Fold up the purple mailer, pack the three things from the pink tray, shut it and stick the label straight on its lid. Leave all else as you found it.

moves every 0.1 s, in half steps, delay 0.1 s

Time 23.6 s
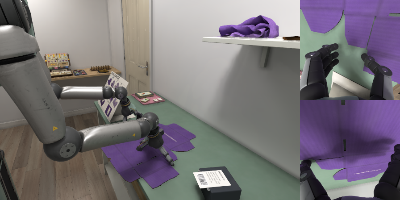C522 R507648439515594532437484576126t500398625i523602629m500602629r477602629e435578359 L474642509528594519422534447059t500539645i523462647m500462647r477462647e371577471

R474500482496504507500 L483506485500506500500
R485500491 L487506490500504500500t500510500
hold
Rt500499500
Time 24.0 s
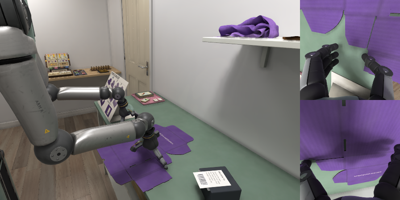C522 R501648435512595528440484578126t500398625i523602629m500602629r477602629e431579357 L471642506529594518420534451060t500540645i523462647m500462647r477462647e368577470

hold
hold
Lt500508501
hold
R500500500
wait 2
R506484501498496499500 L487482483t500503501i500502500m500502500r500502500
R516468505495490497500 L476460462501500498500t500501500i500501500m500501500r500501500
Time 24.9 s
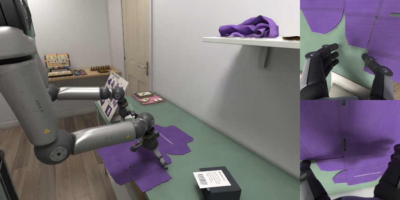C522 R501648435512595528440484579126t500397624i523602629m500602629r477602629e431579357 L471642506529594518420534451060t500540645i523462647m500462647r477462647e368577470

R533464511491480492500 L462458428503500495500t500491499i500503500m500503500r500503500
R548468513486472489500 L448474393504502493500t500484497i500506499m500506499r500506499
R562474517481464486500 L440484375504502493500t500500499i500501500m500501500r500501500
R574480521477458484500 L438490371504500493500t500502500
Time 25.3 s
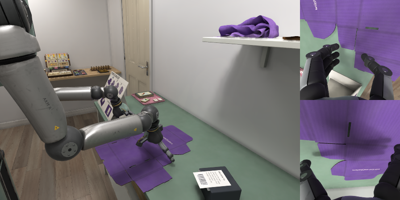C522 R508641437513596523429493570126t500397625i523602629m500602629r477602629e439577360 L464635491532593519420537452053t500536645i523465647m500465647r477465647e355578467

R564488518479464485500 L445496387503500495500t500504501
R546496514486474489500 L455498405502502497500
R534502509489480491500 L461496411500502496500i500499500m500499500r500499500
R528504508492482493500 L460496412
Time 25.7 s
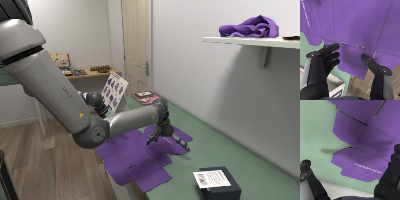C522 R521639441519597513413510549126t500397625i523602629m500602629r477602629e456571365 L452634467536591522422542454055t500538645i523465647m500465647r477465647e346572483

R520510502494488494500 L460502420502502497500
R512516503496492495500 L464506424502502497500
R511520502498494496500 L464508429501500498500
R506526501498496492500e507496504 L464522432502500497500
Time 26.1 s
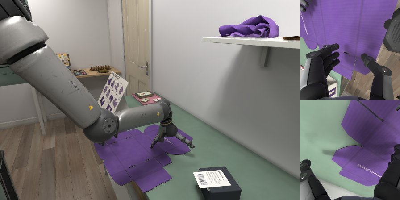C522 R527642442522597510409517539126t500397625i523602629m500602629r477602629e463567367 L444634451539589523423545455056t500538645i523464647m500464647r477464647e360566498

R500534500498498485500 L468540445504500493500
R497524498498500487500 L477548465503502495500
R492524498 L489548484
R492524498i500496503 L503536502500500500500
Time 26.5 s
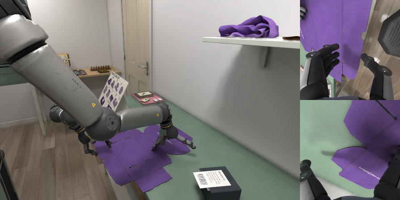C522 R529645443526596510409521537126t500397625i523606626m500603628r477602629e464566367 L438641440543586526426550456056t500538645i523464647m500464647r477464647e378564497

Ri500495504 L514522511
L523510516
Ri500495504 L527502517
Ri500494504 L522480513
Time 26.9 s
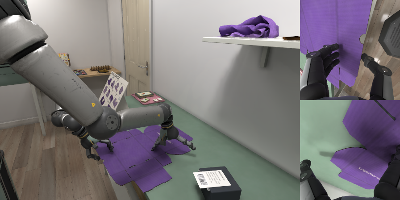C522 R528645443524597510409519536126t500397625i523605627m500602628r477602629e464566368 L441647442543586526426550456056t500538645i523464647m500464647r477464647e371568494

L514458508
Ri500494504 L514438508t500497500
Ri500495504 L515426509
L523414512t500495500
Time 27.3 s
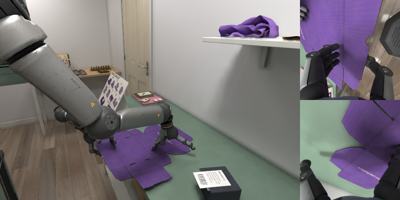C522 R528645443523597511409518537126t500397625i523603628m500602628r477602629e464566368 L444640443543587525425550456059t500541645i523464647m500464647r477464647e372566497

Ri500495504 L528406515t500494500
L538402523t500493500
L546400528
Ri500493505 L555404533t500495500
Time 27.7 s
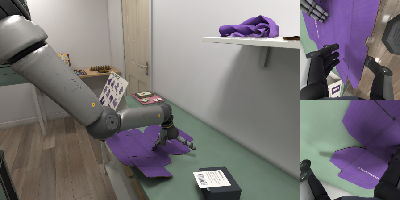C522 R528645443523597511409518536126t500397625i523604627m500602628r477602629e464566368 L450620447543587525425550456057t500539645i523464647m500464647r477464647e378559503

L563410538
Ri500492505 L573422542
Ri500492505 L580432546
L579448548
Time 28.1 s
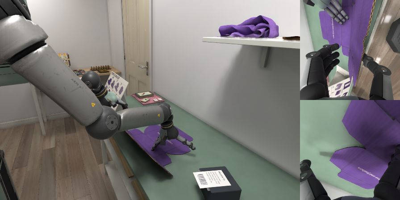C522 R528645443523597511409518537126t500397625i523603628m500602628r477602629e464566368 L461603454543587525425550456054t500536645i523464647m500464647r477464647e378562500

Ri500493505 L580458549t500498499
L575470546t500499499
L563482538
L514496508
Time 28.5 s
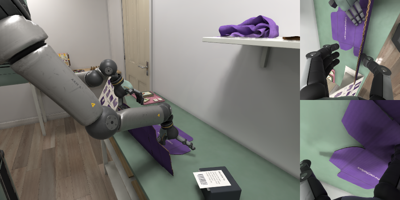C522 R528645444523597511409518537126t500397625i523603628m500602628r477602629e464566368 L481592465542587525425549456054t500536645i523464647m500464647r477464647e383567489

L456510473t500498500
L424524456
L418532455t500499500e476474555
Ri500492506 L419540453
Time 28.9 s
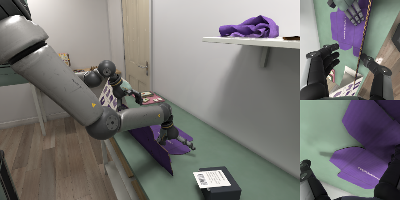C522 R528645443523597511409518537126t500397625i523603628m500602628r477602629e464566368 L478593463543587525425550456054t500536645i523464647m500464647r477464647e381565493

R496520495 L422546451t500501500
R496502495497502489500 L426558453
R492480493498504496500i500491506 L428570456
R486458480498512499500 L432578459
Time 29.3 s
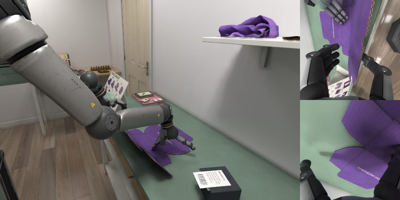C522 R527645443522597510409517537126t500397625i523601629m500602628r477602629e463566368 L458604452543586526426551456055t500537645i523464647m500464647r477464647e379559504

R473444463501522503500i500501500 L436582459
R457448444502534508500i500506496 L442586458
R446460435504542512500i500506496 L449586460
R442484437504542512500 L459586463
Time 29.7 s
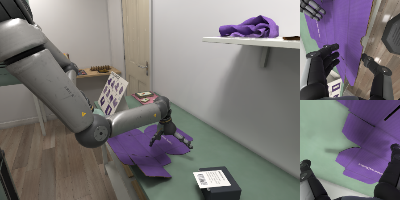C522 R522635436519598508415512551126t500397625i523599631m500602628r477602629e455572364 L445623444544586526426551456055t500537645i523464647m500464647r477464647e385556505

R441510448504536509500 L468582464
R445530464500526507500i500501499 L479556473
R452538478500514504500 L492520490
R462542486503506502500 L498502499
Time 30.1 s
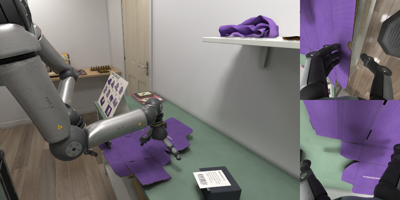C522 R510636425513599506431505572126t500397625i523602629m500602628r477602629e440577358 L439639437543586526426551456055t500537645i523464647m500464647r477464647e386561498

R467544492506504501500
R475540494511504502500
R481538496515504502500
R489532498510504499500
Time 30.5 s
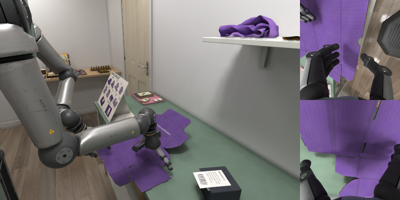C522 R503645423512599510434501575126t500397625i523602629m500602628r477602629e435578352 L439640437543586526426550456055t500537645i523464647m500464647r477464647e385561498

R494526499502502497500
R498514499
R498508499
hold
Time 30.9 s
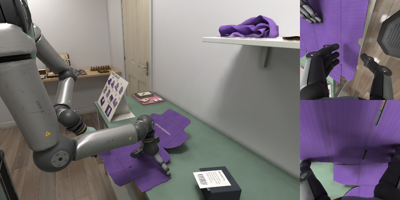C522 R502650423513598514435497576126t500397625i523604628m500602628r477602629e435579350 L439640437543586526426550456055t500537645i523464647m500464647r477464647e385561498

hold
R494512499496500495500i500498502 L498514499t500499500i500501500m500501500r500501500
R490518497494500491500 L498526499t500496500i500503500m500503500r500503500
R490522497i500496503 L498530499t500499501i500502500m500502500r500502500
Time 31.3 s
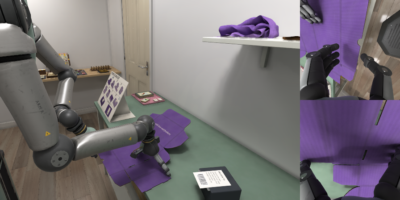C522 R502651423513598514435498576126t500397624i523605627m500602628r477602629e435578350 L439641437543586526426550456055t500537645i523464647m500464647r477464647e384562497

R489526498492500493500t500501500 L502526501t500497500i500502500m500502500r500502500
Ri500493505 L509518505t500501500i500500499m500500499r500500499
Rt500501501i500493506 L516510512i500500499
Rt500501501i500492506 L523502516t500501500i500499500m500499500r500499500
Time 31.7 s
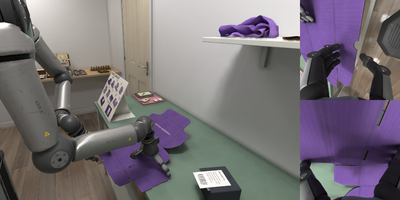C522 R502651422514598515435498576126t500397624i523606625m500603628r477602629e435578349 L439647437543586526425550456050t500535645i523467647m500467647r477467647e379565495

Ri500491507m500499501 L522498513
Ri500490507 L517484510
Rt500502501i500490507 L512470507
Ri500489507 L512460507
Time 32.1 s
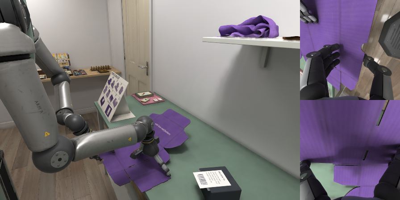C522 R502651423514598515435497576126t500397624i523605626m500603628r477602629e435578349 L443646440543587526425550456054t500537645i523466647m500466647r477466647e376566495

Rm500499501 L514454508t500496500
Ri500489508 L521450512t500494500
Rt500502501i500489507 L527450517t500493499
R490526497489498491500 L534456521t500492499
